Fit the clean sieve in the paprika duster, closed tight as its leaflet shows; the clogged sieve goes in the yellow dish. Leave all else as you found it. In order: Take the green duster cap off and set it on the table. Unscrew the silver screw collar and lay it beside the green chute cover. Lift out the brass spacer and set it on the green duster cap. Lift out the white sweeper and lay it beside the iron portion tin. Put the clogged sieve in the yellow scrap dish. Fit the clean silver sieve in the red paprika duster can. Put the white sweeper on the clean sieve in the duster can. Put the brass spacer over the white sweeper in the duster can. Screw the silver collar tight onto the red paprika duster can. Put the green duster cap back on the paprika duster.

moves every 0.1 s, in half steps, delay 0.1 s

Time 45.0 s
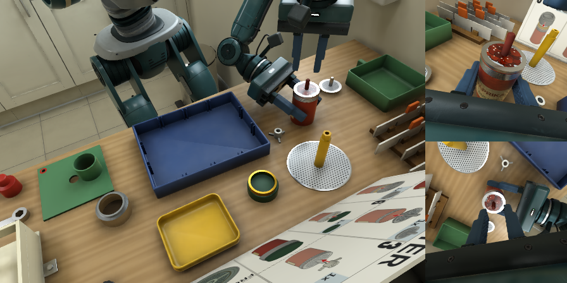C548 R537593371500600500404500528027e461537372 L541616368572531438434500425050e536541435

hold
R500500498
hold
hold
R500520500
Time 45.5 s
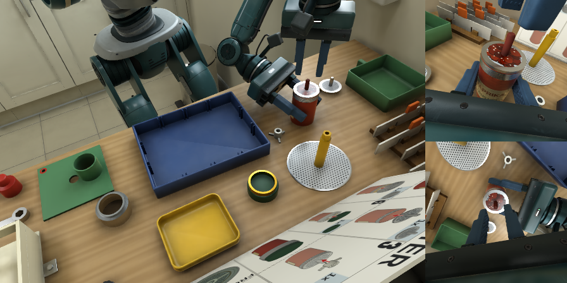C548 R538595372500600500404500528027e462538373 L541616368572531438434500425050e536541435

R502540498
R502540498
R500528500
R500514500
hold
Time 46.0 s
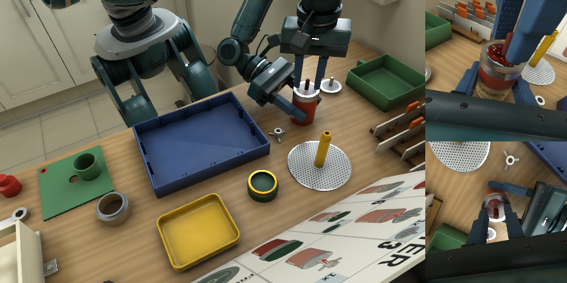C548 R538603371500600500404500528027e463542373 L541616368572531438434500425050e537541435

hold
R500500500500500500473
hold
hold
hold
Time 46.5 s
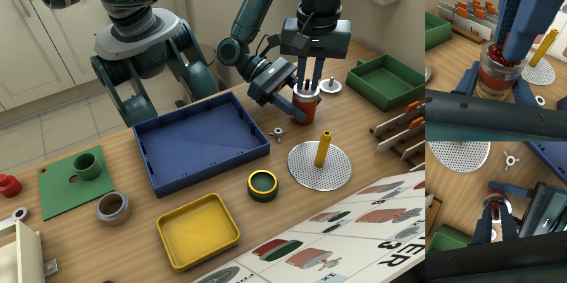C548 R538604371500600500404500528011e463542373 L541616368572531438434500425050e536541435

hold
hold
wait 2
R500480502
R495460497
R476462472
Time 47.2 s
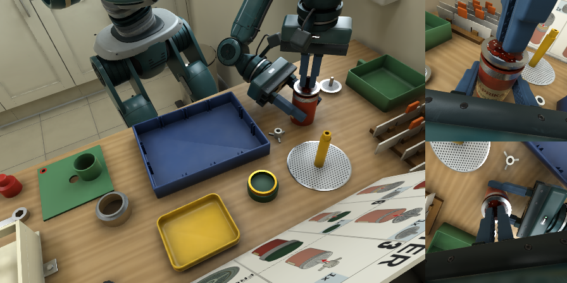C548 R538601371500600500404500528007e463541373 L541616368572531438434500425050e536541435

R452478447
R437498427e437486444
R430512419
R427522417
R427526417
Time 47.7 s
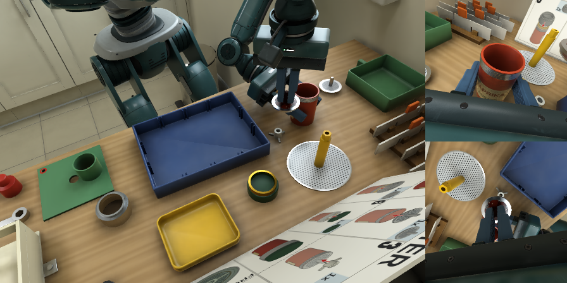C548 R523599354500600500404500528007e450537361 L541616368572531437434500425050e536541435

R430524419
R430522419
R429524417
R427526417
R427524417
